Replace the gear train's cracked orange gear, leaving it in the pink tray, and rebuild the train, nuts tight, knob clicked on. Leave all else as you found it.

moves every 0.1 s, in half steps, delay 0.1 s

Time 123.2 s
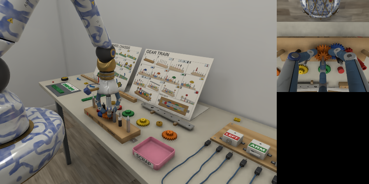C521 R471589418500600500481500598036t500474646i522513646m478513646e446459380

R500500500m499500501
Ri501500501
Rm499501501
hold
hold
hold
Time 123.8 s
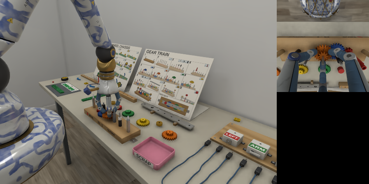C521 R471588419500600500481500598036t500474646i522513647m478513647e446459380

Rt500504500i496498500m504498500
hold
Rt500505500i495497500m505497500
Rt500504500i495497500m504497500
Rt500500501i499499500m502499500
Rt500503499i495497498m504498498
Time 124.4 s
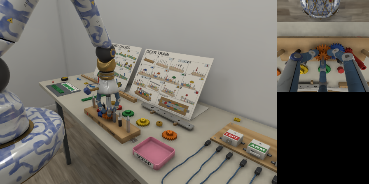C521 R471588419500600500481500598027t500479647i519511647m482510647e446459380

Rt500507497i491495496m508496496
Rt500509496i489493494m510494495
R500494500
R500480500
R500466500
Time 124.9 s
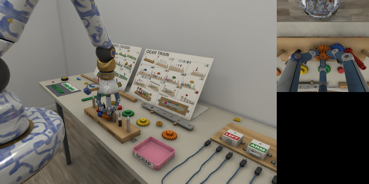C521 R471588419500600500481500598024t500479646i517510646m484510646e446459380

R502460501t500508496
R502458501t500505497i495495497m505496497
R500456500
R501460498t500506498m504496498
R502466497m504497498
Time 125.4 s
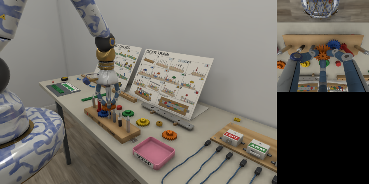C521 R471577419500600500481500598024t500479646i517510646m484509646e440454374

R508472491
R522482474
R540490456
R557496439
R566498428
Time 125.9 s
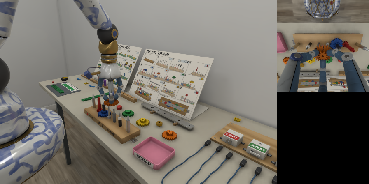C521 R476571413500600500481500598025t500479646i517510646m483509646e438452369

R569500422
R570500421
R571500419t500507497i494494497m506495497
R571500419t500508497i493493497
R568500420t500509496i492493496m507494496
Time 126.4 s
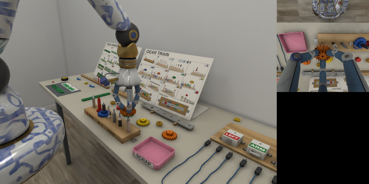C521 R495571392500600500481500598024t500479646i517510646m483509646e444453362

R567506421m508494496
R564520427
R557538436i492492495
R541560454
R524570475
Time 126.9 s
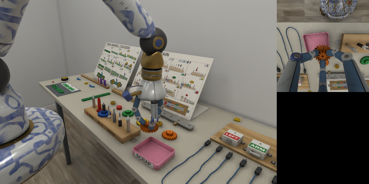C521 R512575371499600500481500598024t500479646i517510646m484509646e455459354

R510560487
R502538497
R499516502
R499504502
hold
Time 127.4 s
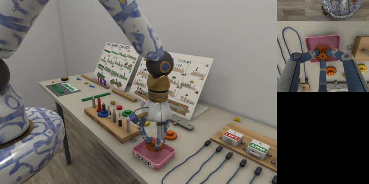C521 R516588368500600500481500598024t500479646i517509646m484509646e464466354

Ri492493496m506494497
R498504499
R497514501
R497524501
R497528501
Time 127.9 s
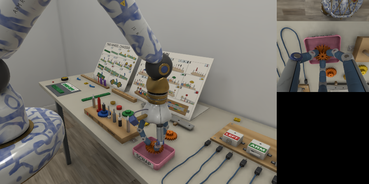C521 R516590368500600500481500598024t500479646i517509646m483509646e464466354

R498528499
R500520500
R500512500
hold
hold
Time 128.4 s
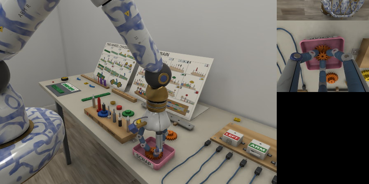C521 R515596368500600500481500598024t500479646i517509646m483509646e467469355

hold
Rt500506498i495496498m504497498
Rt500501500i499499500m501499500
R500498500t500499500i501500500m499500500
Rt500498500i501501500m499501500
Ri502501500m498501500
R500496500t500498500i502501500m498501500
R500482500m498501500
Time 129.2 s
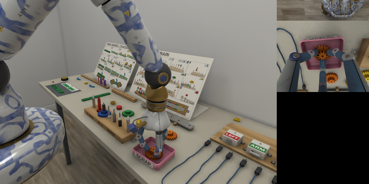C521 R515596368500600500481500598029t500476647i519511647m482510646e467469355

R502464501i502501500m497502500
R504452505i502501500
R509450512i502501500m498502500
R525460536t500499500i501501500
R540474561
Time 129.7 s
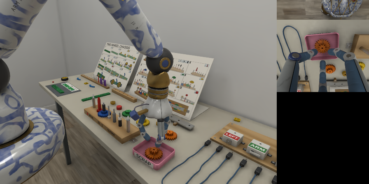C521 R517585370500600500481500598035t500475647i522512647m478512646e463465354

R552490577
R554502581
R551518574
R543530565
R528536542
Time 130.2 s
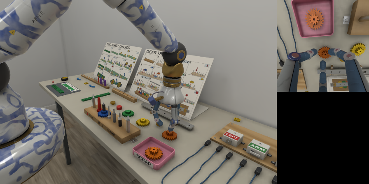C521 R530585390499600499481500598036t500474647i522513647m478513646e470473364

R512534519
R504520505
hold
R500500500
hold
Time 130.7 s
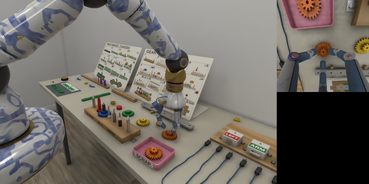C521 R533591394500600500481500598036t500474647i522513647m478513646e475480368

hold
R498504499
R497508501
R499510502
R499508502
R500508500
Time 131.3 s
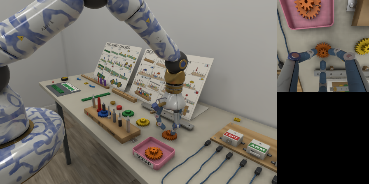C521 R533592394500600500481500598036t500474647i522513647m478513646e475480368

R500510500
R500510500
R500510500
R498508499
R498508499
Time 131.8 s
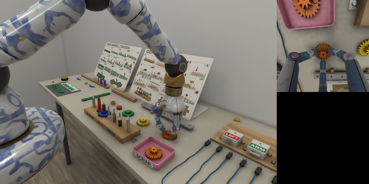C521 R533595394500600500481500598036t500474647i522513647m478513646e476482368

R500510500
R500508500
R500504500
R500500500
Ri501501500m499500501
hold
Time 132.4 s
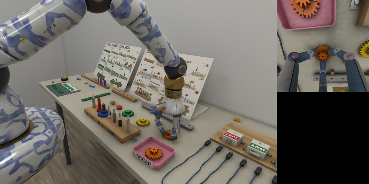C521 R533597394500600500481500598036t500474647i522512646m478513646e476483368

hold
hold
hold
Rt500505500i496498500m504498500
hold
Rt500505500m505497500
